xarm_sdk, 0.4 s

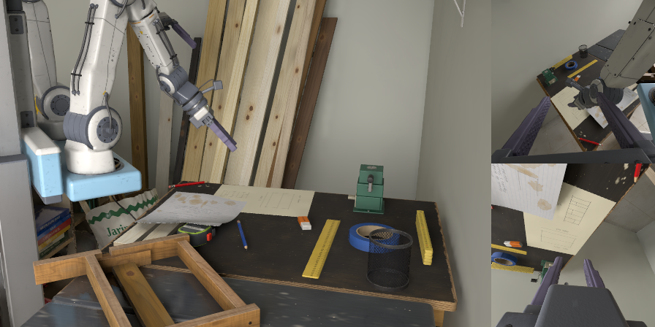R 669 -160 148, 58 -29 -76, 47 88 2, 37. L 584 -15 409, 26 -81 -53, -97 -21 -14, 80. Camera -56 -1463 539, 49 83 -29, 86 -51 0
right.set_servo_cartesian([668.8, -160.0, 148.1, 178.7, 40.4, 151.1])
right.set_gripper_position(390)
left.set_servo_cartesian([583.6, -15.2, 409.0, -164.7, -56.8, -90.6])
left.set_gripper_position(850)

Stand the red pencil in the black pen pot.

right.set_servo_cartesian([604.1, -64.0, 102.2, 180.1, 34.1, 153.5])
left.set_servo_cartesian([583.4, -15.2, 409.2, -164.7, -56.8, -90.6])
